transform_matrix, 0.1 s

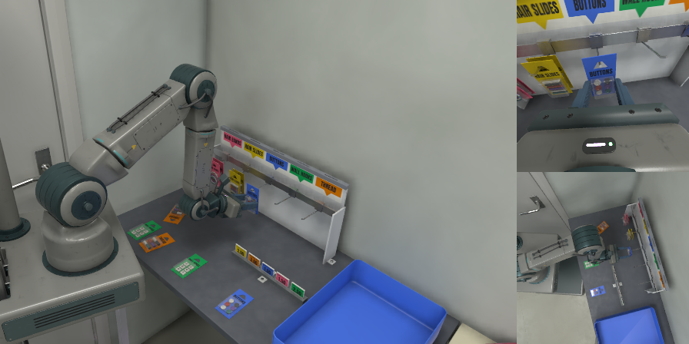R 590 143 132, 93 20 -30, 21 -98 0, 44. Base. Camera -15 -847 906, 47 73 -50, 86 -50 8
matrix: 0.294 0.214 0.932 0.590 0.065 -0.977 0.204 0.143 0.954 0.001 -0.301 0.132; gripper: 0.044
base: 0.000 0.000 0.000

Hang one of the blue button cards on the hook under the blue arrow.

matrix: 0.270 0.214 0.939 0.609 0.055 -0.977 0.206 0.149 0.961 -0.004 -0.275 0.129; gripper: 0.043
